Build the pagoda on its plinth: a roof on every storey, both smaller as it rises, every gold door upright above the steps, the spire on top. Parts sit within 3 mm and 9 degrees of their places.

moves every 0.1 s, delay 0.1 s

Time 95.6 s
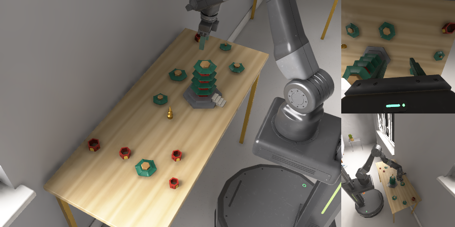C548 R537746581492600503539500592064e570624521

R501520550502515503500
R501520550502515503500
R502521550503515503500
R502520550503515503500
R501520550503515503500
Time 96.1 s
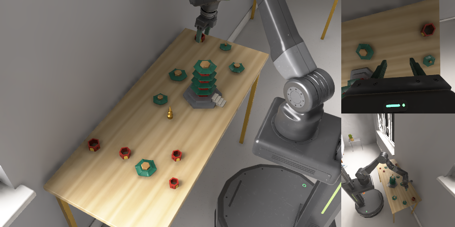C548 R538758608489599509562500578064e568641538

R501520550503515502500
R501520550503515502500
R502520548503515502500
R502520541503513502500
R501519533502510501500
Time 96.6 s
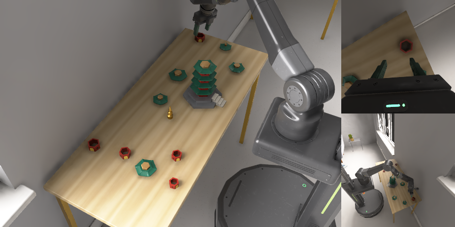C548 R538769635489598516581500558064e567661552

R500517521502506501500
R500514510
R500508503501501500500
R501504500
hold
